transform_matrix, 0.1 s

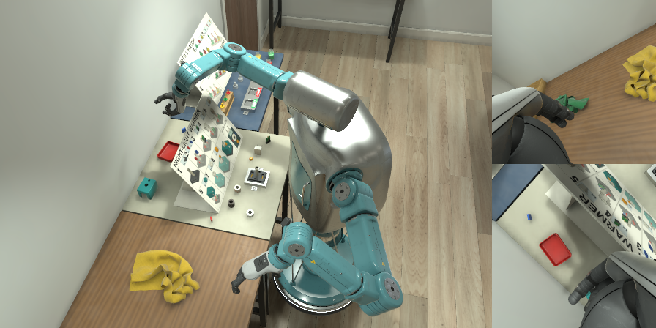R 565 -366 335, 82 -42 -39, -33 21 -92, 23, tips 15 21 124, 15 73 125, 6 44 74. L 409 402 321, 0 0 -100, -100 0 0, 96, tips 15 12 123, 21 -106 124, 4 -106 125. Base. Camera 508 880 1419, -13 -62 -77, -96 26 -6
right matrix: -0.468 -0.329 0.820 0.565 -0.883 0.212 -0.419 -0.366 -0.035 -0.920 -0.390 0.335; gripper: 0.023; thumb: 0.015 0.021 0.124; index: 0.015 0.073 0.125; middle: 0.006 0.044 0.074
left matrix: 0.000 -1.000 0.000 0.409 -1.000 0.000 0.000 0.402 0.000 0.000 -1.000 0.321; gripper: 0.096; thumb: 0.015 0.012 0.123; index: 0.021 -0.106 0.124; middle: 0.004 -0.106 0.125
base: 0.000 0.000 0.000

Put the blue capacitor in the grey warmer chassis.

right matrix: -0.590 -0.350 0.728 0.564 -0.805 0.330 -0.494 -0.388 -0.067 -0.877 -0.476 0.313; thumb: 0.015 0.020 0.124; middle: 0.006 0.043 0.074
left matrix: 0.000 -1.000 -0.001 0.409 -1.000 0.000 0.000 0.402 0.000 0.001 -1.000 0.321
